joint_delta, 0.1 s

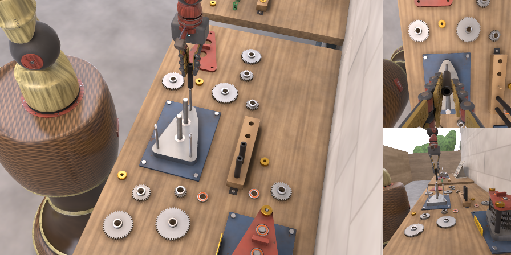R joints -2 -8 28 115 0 45 -69, 441 14 1069, 0 1 -100, 94 -34 0, 15. Torso joints 263. Camera 385 -898 2018, 4 59 -80, 100 -6 0

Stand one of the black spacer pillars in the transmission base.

R500504507503500486500485
